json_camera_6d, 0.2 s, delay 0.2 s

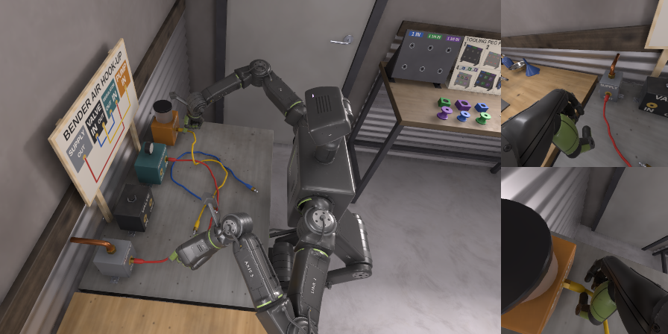R -297 -160 1396, -43 78 47, 13 -46 88, 10, tips 16 29 105, 18 65 107, 6 43 71, -10 40 63, -21 40 56. L -192 243 899, -36 31 88, 76 -45 47, 12, tips 17 -27 107, 17 -66 108, 6 -44 74, -10 -40 66, -22 -39 60. Base. Camera 1911, 9 -64 -76
{"right": {"position": [-0.297, -0.160, 1.396], "rotation": [-0.896, -0.435, -0.094, 0.130, -0.458, 0.880], "gripper": 0.010, "thumb": [0.016, 0.029, 0.105], "index": [0.018, 0.065, 0.107], "middle": [0.006, 0.043, 0.071], "ring": [-0.010, 0.040, 0.063], "little": [-0.021, 0.040, 0.056]}, "left": {"position": [-0.192, 0.243, 0.899], "rotation": [-0.542, -0.838, 0.070, 0.758, -0.451, 0.470], "gripper": 0.012, "thumb": [0.017, -0.027, 0.107], "index": [0.017, -0.066, 0.108], "middle": [0.006, -0.044, 0.074], "ring": [-0.010, -0.040, 0.066], "little": [-0.022, -0.039, 0.060]}, "base": [0.000, 0.000, 0.000]}

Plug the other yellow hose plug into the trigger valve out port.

{"right": {"position": [-0.278, -0.181, 1.376], "rotation": [-0.905, -0.409, -0.114, 0.100, -0.467, 0.878], "gripper": 0.020, "thumb": [0.017, 0.022, 0.106], "index": [0.017, 0.071, 0.107], "middle": [0.006, 0.043, 0.074], "ring": [-0.010, 0.040, 0.065], "little": [-0.021, 0.040, 0.058]}, "left": {"position": [-0.191, 0.243, 0.899], "rotation": [-0.542, -0.837, 0.070, 0.758, -0.451, 0.471], "gripper": 0.013, "thumb": [0.017, -0.027, 0.107], "index": [0.017, -0.066, 0.107], "middle": [0.006, -0.044, 0.074], "ring": [-0.010, -0.040, 0.065], "little": [-0.021, -0.039, 0.059]}, "base": [0.000, 0.000, -0.001]}
